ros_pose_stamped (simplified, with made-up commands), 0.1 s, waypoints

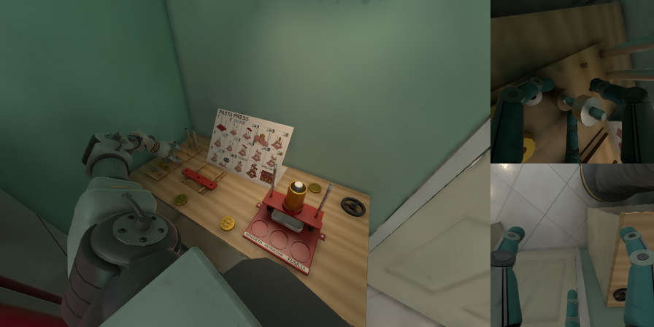R 399 -287 191, 0 0 -100, 37 93 0, 142, tips 0 -82 147, 71 41 147, -71 41 147. L 351 864 42, 60 24 -77, 71 28 64, 61, tips 0 38 147, 33 -19 147, -33 -19 147. Base. Head 44 39. Camera 86 61 596, 56 53 -64, 69 -72 0
right_pose: {position: {x: 0.3993, y: -0.2872, z: 0.1910}, orientation: {x: -0.189, y: -0.982, z: 0.001, w: 0.001}}
right_gripper: {position: 0.1421}
right_thumb: {thumb_x: 0.0000, thumb_y: -0.0818, thumb_z: 0.1467}
right_index: {index_x: 0.0707, index_y: 0.0408, index_z: 0.1467}
right_middle: {middle_x: -0.0707, middle_y: 0.0408, middle_z: 0.1467}
left_pose: {position: {x: 0.3511, y: 0.8635, z: 0.0422}, orientation: {x: 0.529, y: 0.777, z: 0.283, w: 0.191}}
left_gripper: {position: 0.0609}
left_thumb: {thumb_x: 0.0000, thumb_y: 0.0383, thumb_z: 0.1468}
left_index: {index_x: 0.0333, index_y: -0.0192, index_z: 0.1466}
left_middle: {middle_x: -0.0334, middle_y: -0.0192, middle_z: 0.1467}
base: {forward: 0.0000, left: 0.0000, turn_left: 0.000}
head: {pan: 0.761, tilt: 0.687}

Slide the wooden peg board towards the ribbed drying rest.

right_pose: {position: {x: 0.3994, y: -0.2872, z: 0.1906}, orientation: {x: -0.187, y: -0.982, z: 0.000, w: 0.002}}
left_pose: {position: {x: 0.3511, y: 0.8640, z: 0.0368}, orientation: {x: 0.533, y: 0.774, z: 0.282, w: 0.190}}
left_gripper: {position: 0.0616}
left_thumb: {thumb_x: 0.0000, thumb_y: 0.0386, thumb_z: 0.1468}
left_index: {index_x: 0.0339, index_y: -0.0195, index_z: 0.1467}
left_middle: {middle_x: -0.0339, middle_y: -0.0194, middle_z: 0.1471}
head: {pan: 0.750, tilt: 0.689}
